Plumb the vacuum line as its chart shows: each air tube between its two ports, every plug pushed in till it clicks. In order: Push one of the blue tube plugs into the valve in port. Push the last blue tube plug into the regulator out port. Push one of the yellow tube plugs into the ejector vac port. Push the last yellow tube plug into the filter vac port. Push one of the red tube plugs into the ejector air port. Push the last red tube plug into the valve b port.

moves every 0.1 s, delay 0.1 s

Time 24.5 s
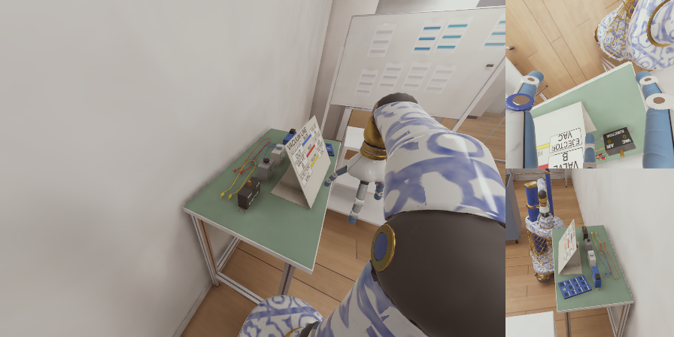C535 R575589337499600499401499490142t500418647i571541647m429541647e541534263 E495536

hold
E491510
E470533
E446559
E434572
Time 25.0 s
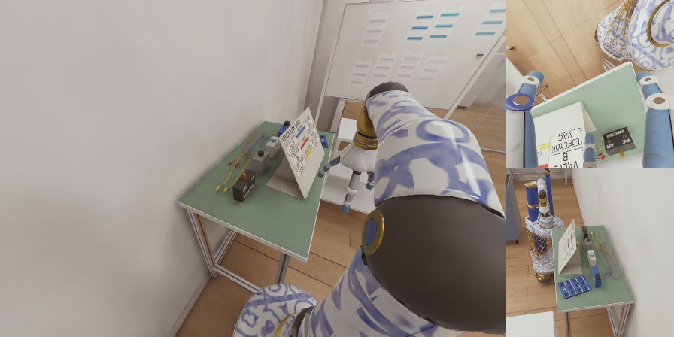C539 R568587342499600499401499484142t500418647i571541647m429541647e539532266 E491540

E444561
hold
hold
hold
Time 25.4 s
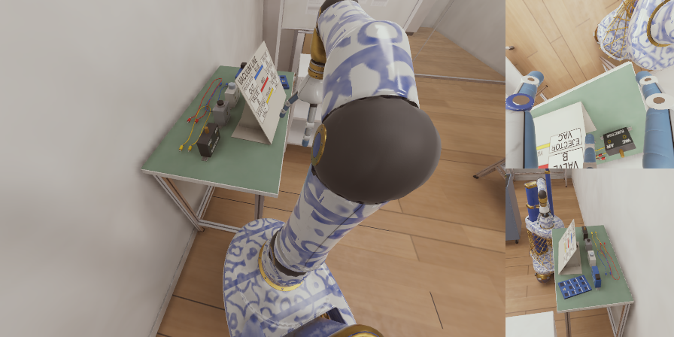C553 R542582356499600499407499463142t500418647i571541647m429541647e529527276 E479553

hold
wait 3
R500498500
R500494500e500495500
R500489500e500488500
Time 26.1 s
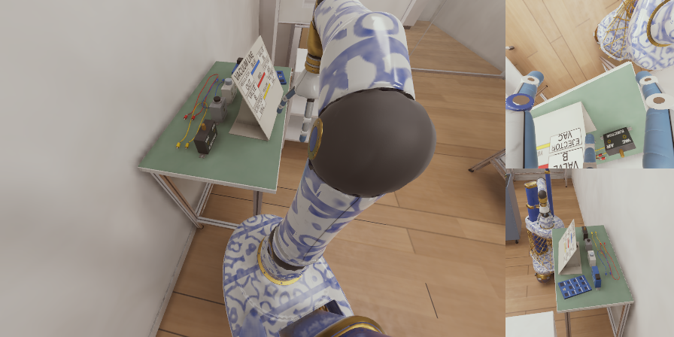C554 R541582357499600499407499462142t500418647i571541647m429541647e529527276 E478554

R500483500e500481500
R500478500e500479500
R500473500e500479501
R500475500e500480501
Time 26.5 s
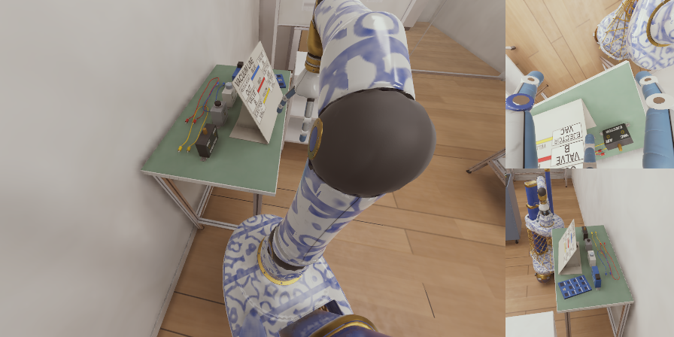C554 R541581357499600499407499462142t500418647i571541647m429541647e529527276 E478554

R500479500e500480500
R500480500e500480500
R500480500e500479500
R500480500e500479500
